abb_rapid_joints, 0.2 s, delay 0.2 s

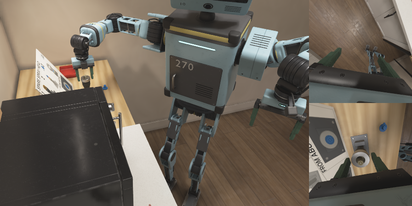R joints 115 109 -110 115 -97 88 -46, 241 -571 998, 0 -1 -100, -79 61 0, 63. L joints -17 126 32 104 121 -84 30, 401 381 1200, -1 0 -100, 0 -100 0, 110. Torso joints 511. Base. Camera 1087 319 1710, -71 -37 -60, -49 87 4
T_ROB_R: MoveAbsJ [115.4,109.4,-110.0,114.8,-97.1,88.1,-46.0], vmax, fine, tool0;
T_ROB_R: g_MoveTo 63.0;
T_ROB_L: MoveAbsJ [-16.8,126.0,31.7,104.2,121.3,-83.6,29.9], vmax, fine, tool0;
T_ROB_L: g_MoveTo 110.0;
Set_torso [510.9];
Set_base [0.0,0.0,0.0];

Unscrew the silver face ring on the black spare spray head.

T_ROB_R: MoveAbsJ [117.4,109.7,-111.3,114.8,-97.2,88.7,3.9], vmax, fine, tool0;
T_ROB_L: MoveAbsJ [-16.6,126.0,31.7,104.3,121.3,-83.7,29.9], vmax, fine, tool0;
Set_base [-0.1,-0.2,0.0];
